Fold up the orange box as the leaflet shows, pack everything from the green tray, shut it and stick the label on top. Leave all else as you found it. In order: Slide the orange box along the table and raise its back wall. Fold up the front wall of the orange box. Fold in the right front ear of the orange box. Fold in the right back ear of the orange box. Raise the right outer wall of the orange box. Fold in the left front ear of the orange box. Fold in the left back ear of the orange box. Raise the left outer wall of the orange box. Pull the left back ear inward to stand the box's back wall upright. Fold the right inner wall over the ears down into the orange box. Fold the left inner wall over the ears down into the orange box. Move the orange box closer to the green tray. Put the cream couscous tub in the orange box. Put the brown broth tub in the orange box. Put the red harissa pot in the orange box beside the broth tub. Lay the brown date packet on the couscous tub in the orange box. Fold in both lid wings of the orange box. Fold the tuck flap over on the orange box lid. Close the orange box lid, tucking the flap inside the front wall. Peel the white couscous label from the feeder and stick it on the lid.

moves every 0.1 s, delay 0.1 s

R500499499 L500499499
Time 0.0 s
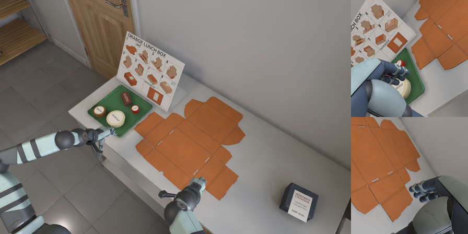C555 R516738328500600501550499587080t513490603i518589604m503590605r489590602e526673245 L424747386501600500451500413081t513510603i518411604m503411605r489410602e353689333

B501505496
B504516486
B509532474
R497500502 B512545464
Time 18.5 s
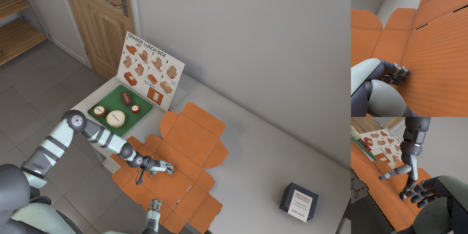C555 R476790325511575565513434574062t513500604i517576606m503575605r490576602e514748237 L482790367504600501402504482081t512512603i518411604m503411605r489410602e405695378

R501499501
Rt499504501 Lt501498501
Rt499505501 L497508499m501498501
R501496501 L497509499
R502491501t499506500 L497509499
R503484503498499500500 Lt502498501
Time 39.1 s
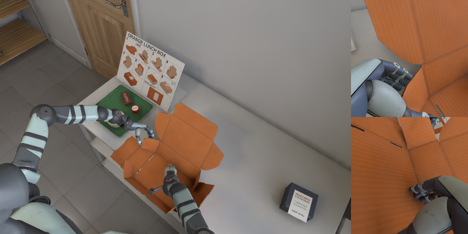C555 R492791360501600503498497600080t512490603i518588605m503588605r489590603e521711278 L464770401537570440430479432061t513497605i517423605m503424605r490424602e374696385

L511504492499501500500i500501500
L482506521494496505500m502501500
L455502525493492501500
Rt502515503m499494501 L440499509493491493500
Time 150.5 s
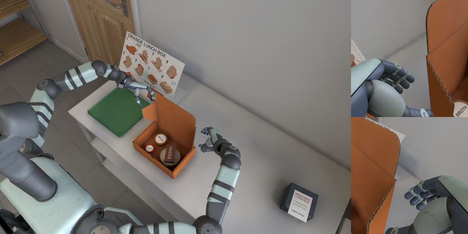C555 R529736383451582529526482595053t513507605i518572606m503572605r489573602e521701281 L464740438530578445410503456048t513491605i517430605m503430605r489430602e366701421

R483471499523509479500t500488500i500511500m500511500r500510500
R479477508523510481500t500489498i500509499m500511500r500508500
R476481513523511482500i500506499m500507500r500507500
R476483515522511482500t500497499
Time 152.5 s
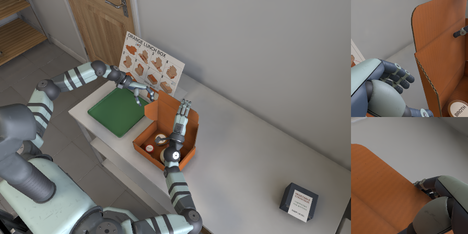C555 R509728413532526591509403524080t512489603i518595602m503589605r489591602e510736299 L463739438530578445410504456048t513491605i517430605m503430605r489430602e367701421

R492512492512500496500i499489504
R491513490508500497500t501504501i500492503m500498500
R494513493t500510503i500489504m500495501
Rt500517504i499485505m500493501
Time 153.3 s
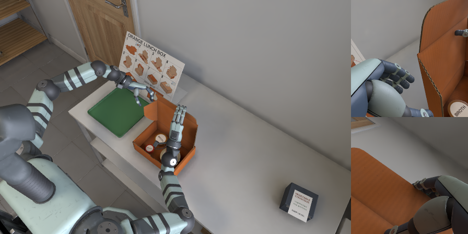C555 R505729410533505594501400505071t513509607i518595601m503590605r489595600e505742302 L463739438530578445410504456048t513491605i517430605m503430605r489430602e367701421

Rt500478497i499493503m500500501r500494502
Ri499492503r500494502
Ri499491504r500494502
Ri499490504r500493502
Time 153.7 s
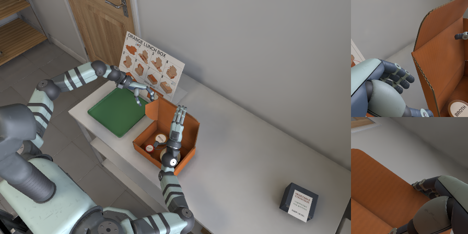C555 R505731410533506594502400505080t513493604i518595602m503591605r489593601e505743302 L463739438530578445410504456048t513491605i517430605m503430605r489430602e367701421

Ri499488504
Ri499488505r500493502
Ri499487504m501499500
Rr500493503
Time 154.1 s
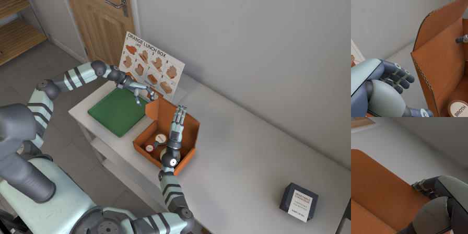C555 R505731410533505594502400505080t513489603i518594602m503590606r489592601e505743302 L463739438530578445410504456048t513491605i517430605m503430605r489430602e367701421

Ri499487504
hold
Rr501498500
Rr501500500
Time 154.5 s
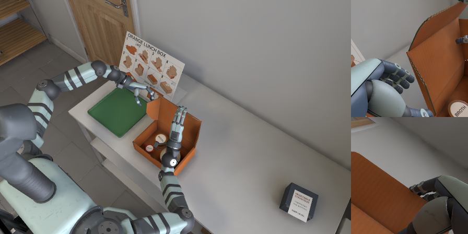C555 R505731410533506594502400505080t513489603i518588605m504590606r489586604e505743302 L463739438530578445410504456048t513491605i517430605m503430605r489430602e367701421

hold
R499506498m499500500r500501500
R497510494497500501500i499492502r500501499
R494514489493499502500i499493502r500502499
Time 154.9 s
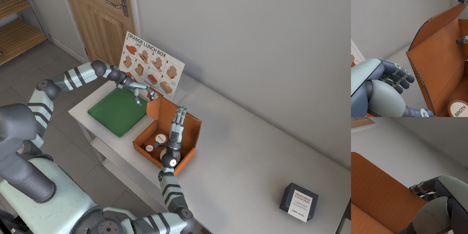C555 R504732409533506594502400505080t513489603i518588605m503590605r490587603e505743302 L463739438530578445410504456048t513491605i517430605m503430605r489430602e367701421

R492515484488499504500
R489515478483500506500i500494502r500502499e511495472
R487515472479500507500 Le503503500
R486515471476500508500i500496501
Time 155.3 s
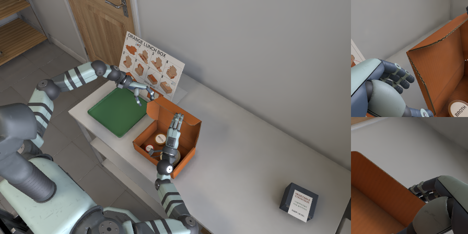C555 R500738402532525591508403523080t513489603i518586605m503590605r490589602e508742295 L463739438530578445410504456048t513491605i517430605m503430605r489430602e366701421

R488514477475499508500i499497501
R491512483476499508500i499498500
R493512487478500507500i499499500
R494512490481500506500i499499500
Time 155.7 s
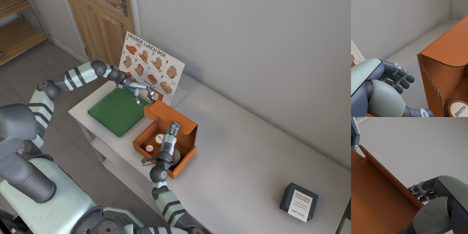C555 R495745392526560576520420557080t513489603i518585605m503590605r490590602e514733283 L464739438530578445410504456048t513491605i517430605m503430605r489430602e367702421

R497512495486500505500i499500500
R500511498490500504500i499502499
R502510500493500503500i499503499m501498500
R502507501495500501500i500504498m501495501
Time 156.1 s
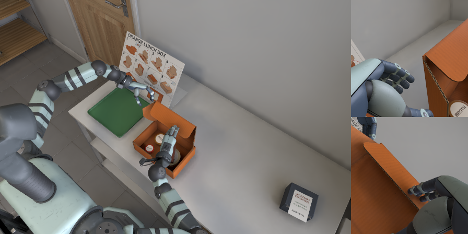C555 R495749391523572566524430567080t513489603i517584606m503594604r490590602e516729282 L464739438530578445410504456048t513491605i517430605m503430605r489430602e367702421

Ri501505498r499499501
Rm500493501
Rm500492502
hold
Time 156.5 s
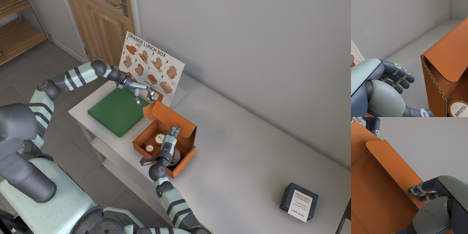C555 R495750391523573564524432569080t513489603i517585605m504593604r489591602e517727282 L464739438530578445410504456048t513491605i517430605m503430605r489430602e367702421

Rm499493502r500498501
Rm499493501r500499500
R496497497502499500500t500503501i500499500m499494501r500497500
R491490492507499498500t500506501i500496500m499493500r500494500
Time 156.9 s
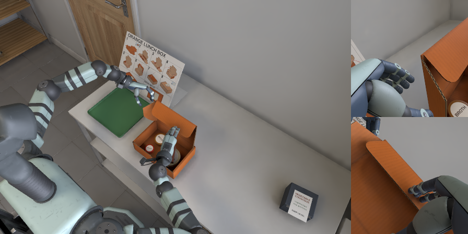C555 R495750391523573564524432569080t513489603i518585605m504590605r489589603e517727282 L463739438530578445410504456048t513491605i517430605m503430605r489430602e367702421

R489480488510500497500t500509501i500493500m500491500r500491500e495513497
R490470488508500498500t500510501i500494499m500489500r500490500e498506497
R495470487504498501500t500510500m500489500r500489500e505487488
R503483482497494507500t500511500i500507499m500489500r500490500e511464469
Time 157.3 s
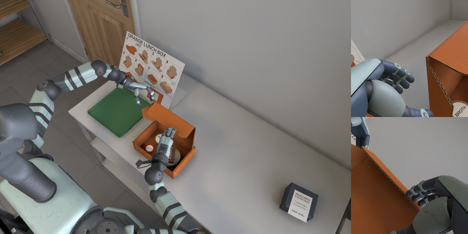C555 R491741387524566571521425562066t513500605i517577606m503579605r489579602e516731281 L464739438530578445410504456048t513491605i517430605m503430605r489430602e367702421

R509497476492491512500t500506500i500501500m500499500r500498500
R513504472489490514500t500505500i500497500m500498500r500501500
R524506470486488518500t500504500i500492500r500498500
R539506469482487522500t500504500i500494500m500497500r500499500
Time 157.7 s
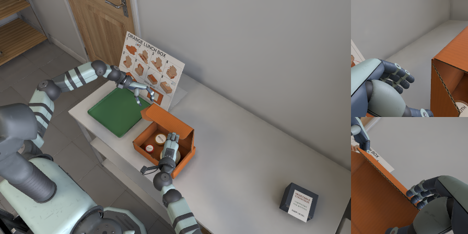C555 R495739378504575566524435572055t513508605i517576606m503575605r489575602e519715265 L464739438530578445410504456048t513491605i517430605m503430605r489430602e367702421

R550506469479487525500t500505500i500495500m500497500r500499500
R555504471478487526500t500506500i500495500m500496500r500499500
R549503483481489524500t500498500i500502500m500499500r500500499
R538502501484491520500i500500499m500498500r500497500e512497537
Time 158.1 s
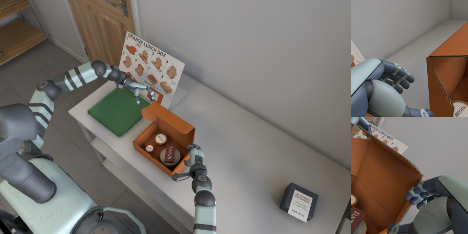C555 R516741365465585541528468591044t513514605i517570606m503571605r489573602e516704253 L464739438530578445410504456048t513491605i517430605m503430605r489430602e367702421

R527501522488494515500i500499500m500499500
R519500538491496511500i500498500
R515500546492498508500i500499500r500499500
R514502547492498507500
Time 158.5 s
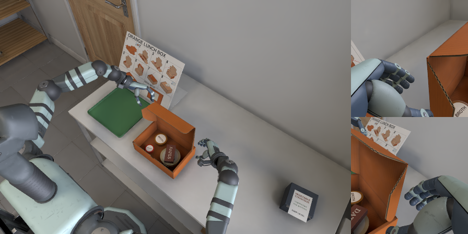C555 R527742377443579522524491597047t513510605i517570606m503570605r490571602e521701279 L464739438530578445410503456048t513491605i517430605m503430605r489430602e367702421

R510501533495499505500
R504499514
R501499501500501500500
hold
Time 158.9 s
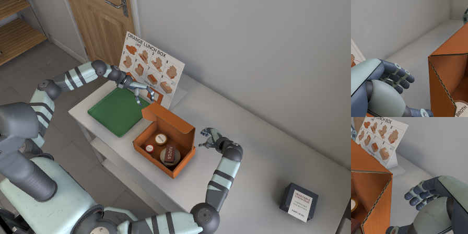C555 R529742386439577518524496597047t513509605i517570605m503570605r490570602e520699293 L464740438530578445410504456048t513491605i517430605m503430605r489430602e366702421

hold
R494500506499500500500 L507500496499500500500
R485499514498500501500 L517500489498500501500
R479499517 L522499483
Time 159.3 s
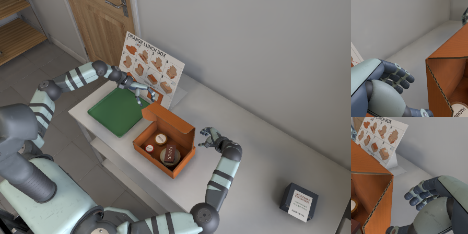C555 R528742388439578517524497597047t513509605i517570605m503570605r490570602e520699294 L466739437530577444410503456048t513491605i517430605m503430605r489430602e367702421

R477499515 L521498481
R478499510 L516499481
R480499505502500499500 L509500482501500499500
R482502496505500496500e504512486 L499502482505500496500t501499499
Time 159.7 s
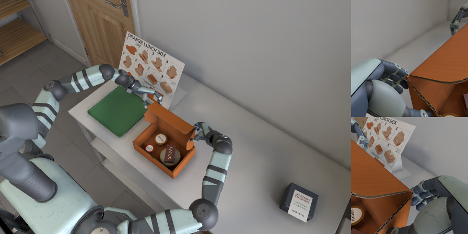C555 R520742394439577517524498597048t512509605i517570605m503570605r490570602e519699297 L474739430529577444410502456049t512492605i517430605m503430605r489430602e373702421

R483504486509500493500e506518471 L490504480509500492500
R482507479513501490500 L484507478512500490500e465521499
R480510477515501488500 L481510476515500488500
R480513477516500488500 L481513477516500487500
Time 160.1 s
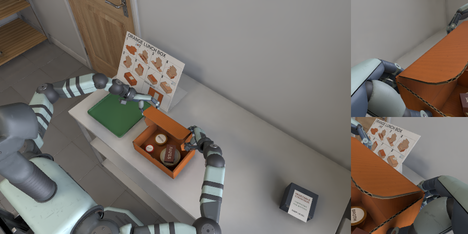C555 R513745388448581528523481595048t512509605i517570605m503570605r490570602e521705285 L470742422538581455411518458048t512491604i517430605m503430605r489430602e363707421

R481516478516499488500 L482516478515500486500
R483519480517500488500 L484519479515500486500t501500501
R484522482517500488500t502501499i500498500 L485521480516500487500i500502500
R485524483517500487500 L486524482516500487500
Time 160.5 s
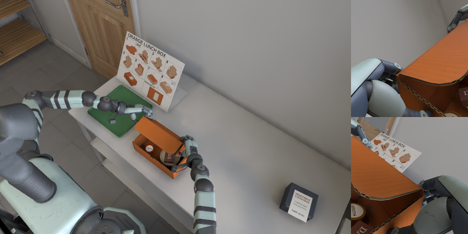C555 R506751380463580548517456588049t512509605i517571605m503570605r490570602e520712268 L463749414554580474418544465049t512491604i517429605m503430605r489430602e348715418

R487525485516500487500i500497500 L488525484515501487500t502499500i501502500
R491519490511500491500t502501500 L492519490511500491500t502499500
R496509496505500496500 L496509496505500496500
Ri500497500
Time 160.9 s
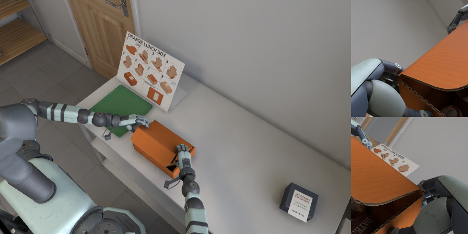C555 R502759376476575562509438578049t512509604i518571605m503570605r490570602e517718260 L460756409566575489425562475049t512491605i518430605m503430605r489430602e340722414

Rt502501501i500496500
L500500499500500500500i499502501
L500500499t501498500
hold
